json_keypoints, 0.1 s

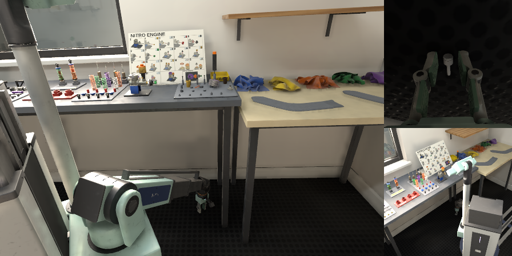R 569 423 34, -2 8 -100, -97 -23 0, 30. Base. Camera 68 -543 1161, 39 81 -44, 89 -45 -5
{"arm": {"points": [571.2, 413.1, 153.8, 593.0, 428.9, 34.2, 544.6, 417.5, 34.2]}, "base": [0.0, 0.0, 0.000]}

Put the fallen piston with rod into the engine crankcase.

{"arm": {"points": [570.8, 412.7, 145.7, 592.8, 428.3, 26.2, 544.2, 417.3, 26.2]}}
